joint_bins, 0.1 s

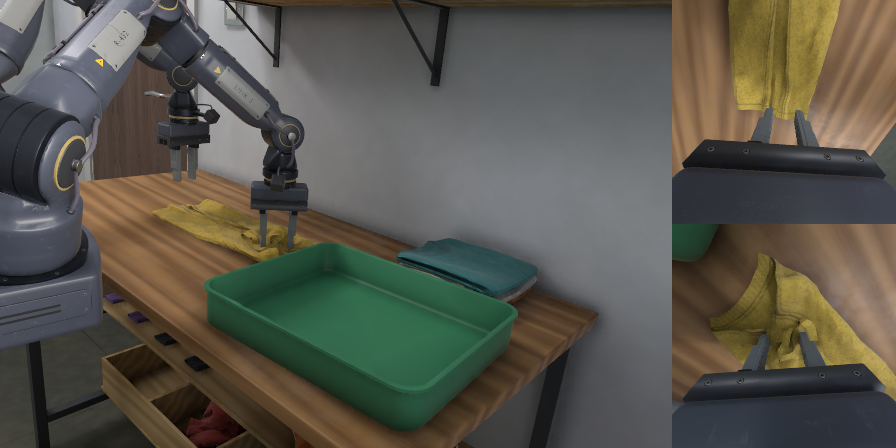R joints -45 71 -55 86 42 51 109, 526 -88 22, 0 0 -100, -83 56 0, 43. L joints 9 34 17 102 -37 53 -50, 469 204 102, 1 0 -100, -98 -19 0, 30. Torso joints 507. Base. Camera -84 -913 392, 65 70 -30, 75 -66 8

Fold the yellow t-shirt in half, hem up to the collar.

127 128 128 129 128 128 129 126 128 128 128 128 128 128 128 70 128 128 128 128
